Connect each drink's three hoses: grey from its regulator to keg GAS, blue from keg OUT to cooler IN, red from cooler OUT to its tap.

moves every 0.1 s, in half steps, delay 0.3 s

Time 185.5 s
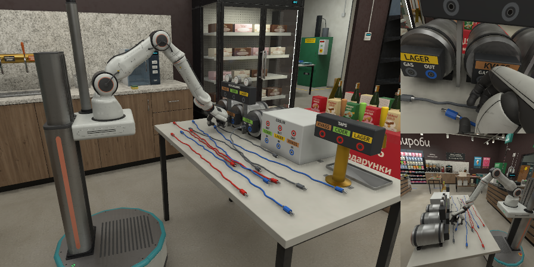C518 R525634690489587547598500522014t525542654i525592657m509562606r486557594l470556584e445496624

R500512500i499501500
hold
Rt500507500i500497501
R497506497t500506500
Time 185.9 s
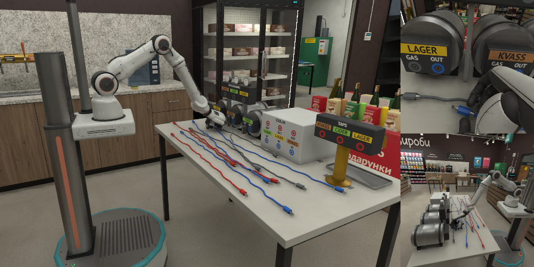C518 R523641696492587548599500517013t525542654i525591656m509562606r486557594l470556584e445501629

Ri500497501
R493506498500500503500t500502500i500501501
R493506498
Rt499502500
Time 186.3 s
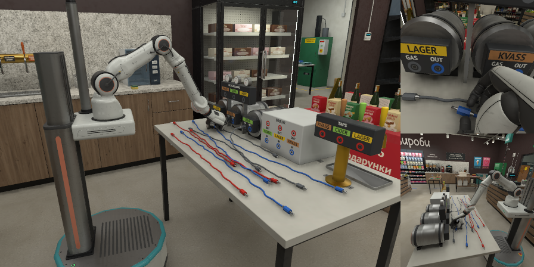C518 R524641696493587548599499517007t525547654i525588656m509562606r486557594l470556584e446502629

Rt499503500
hold
Rt500503500
hold
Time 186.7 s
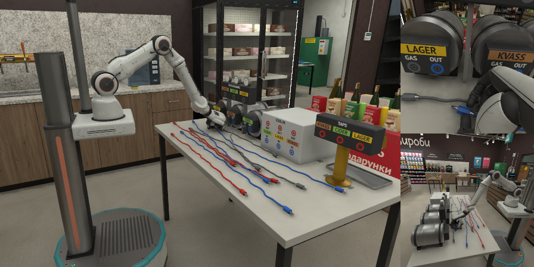C518 R523641696493587548599499516006t525548654i525589656m509562606r486557594l470556584e445502629

Rt500502500
Rt500502500
Rt500502500
Rt500502500
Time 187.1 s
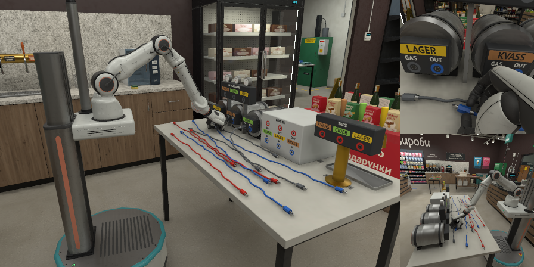C518 R523641696493587548599499516003t525551655i525589656m509562606r486557594l470556584e445502629

Rt500503498i500495499m500500499
Rt501514492i502484493m500500496r500501496l500500497
Rt503524485i504475486m500499495r500500496
Rt504526485i505473485m500500495r500500496l501501496
Rt504526485m500500495r500500496l501501496
